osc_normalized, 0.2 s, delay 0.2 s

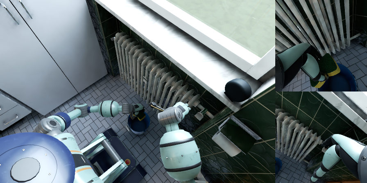R 570 -132 853, 0 0 -100, 100 0 0, 96, tips 15 -12 123, 21 106 124, 4 106 125, -13 107 122. L 567 110 377, -1 -15 -99, -100 0 1, 45, tips 15 -13 125, 21 -73 126, 4 -72 126, -13 -68 122. Camera 269 -204 1554, 31 36 -88, 75 -66 0

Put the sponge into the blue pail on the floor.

[0.000, 0.000, 0.000, 0.000, 0.000, 0.000, -1.00, 0.000, 0.000, 0.000, 0.000, 0.000, 0.000, 0.000, 0.000, 0.000, 0.000, 0.000, 0.000, -0.020, -0.013, -0.239, -0.008, 0.006, -0.002, 0.39, 0.000, 0.000, 0.000, 0.000, 0.000, 0.000, 0.000, 0.000, 0.000, 0.000, 0.000, 0.000]
